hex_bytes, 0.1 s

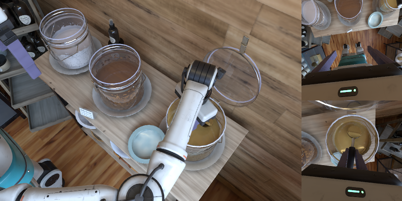R 98 714 330, -1 100 -1, 53 0 -85, 26. L -343 437 384, 0 100 0, 75 0 -66, 128. Camera 886, -4 86 51, 100 4 0

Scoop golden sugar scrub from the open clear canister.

7B880474A81489E806FFD8007FF800800800800000
